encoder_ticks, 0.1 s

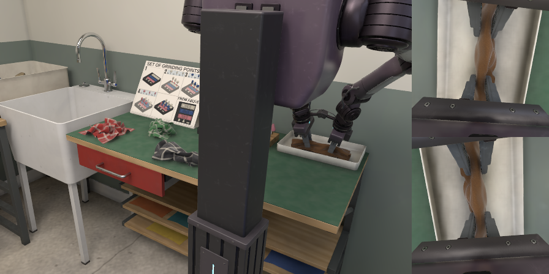R joints 75 12 -121 58 -30 -4 47, 619 -40 860, 35 23 -91, 93 5 37, 19. L joints 75 14 -121 62 -31 -9 53, 614 56 860, 38 -19 -91, -93 -6 -37, 18. Torso joints 875. Base. Camera -690 -335 1404, 76 53 -38, 58 -81 2
2901,2180,668,2709,1711,2002,2577,19,2902,2208,677,2751,1699,1946,2647,18,875,0,0,2048

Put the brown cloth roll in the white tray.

2894,2175,667,2699,1709,2010,2577,10,2895,2203,676,2741,1698,1954,2646,10,874,0,0,2048
